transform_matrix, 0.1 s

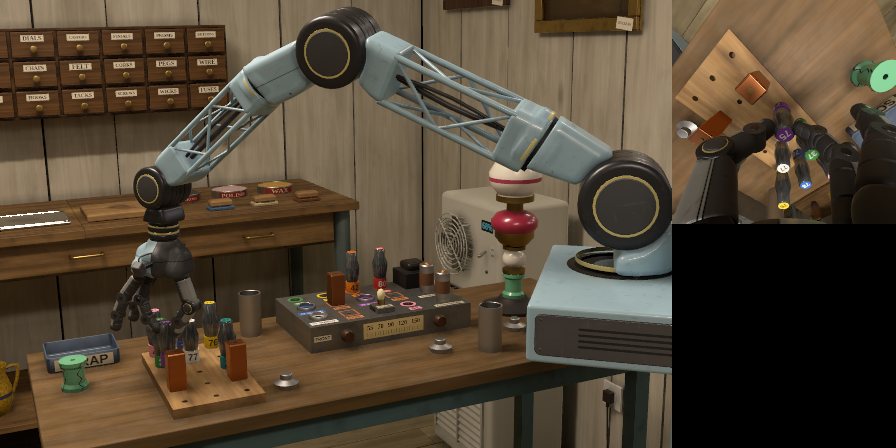R 902 -57 129, 5 0 -100, 100 -6 5, 21, tips 0 -23 175, 30 95 176, 0 21 177, -30 96 175. Base. Camera 44 1346 669, 33 -92 -21, -94 -33 -3
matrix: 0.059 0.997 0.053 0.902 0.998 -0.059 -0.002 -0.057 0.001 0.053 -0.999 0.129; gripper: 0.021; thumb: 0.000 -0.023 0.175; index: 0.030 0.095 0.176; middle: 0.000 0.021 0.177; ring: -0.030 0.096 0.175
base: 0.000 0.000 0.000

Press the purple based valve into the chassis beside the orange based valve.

matrix: 0.059 0.997 0.053 0.899 0.998 -0.059 -0.002 -0.063 0.001 0.053 -0.999 0.138; gripper: 0.006; thumb: 0.000 0.017 0.152; middle: 0.000 -0.038 0.134; ring: -0.030 0.094 0.176
